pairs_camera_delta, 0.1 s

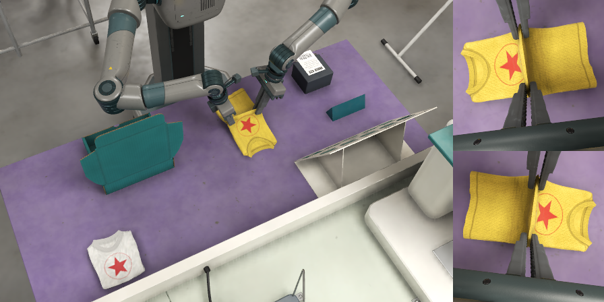R 14 -114 2009, 23 42 88, 45 75 -48, 8. L 116 -155 2039, -28 63 72, -45 -75 48, 8. Base. Camera 1669, 2 -55 -84

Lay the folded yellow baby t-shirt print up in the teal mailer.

R: position x=+1 y=-18 z=-27 rotation rx=+0.0 ry=-0.1 rz=+0.0 | L: position x=+0 y=-18 z=-27 rotation rx=+0.1 ry=+0.0 rz=+0.1 grip=-1 | base forward=+0 left=+0 turn_left=+0.0
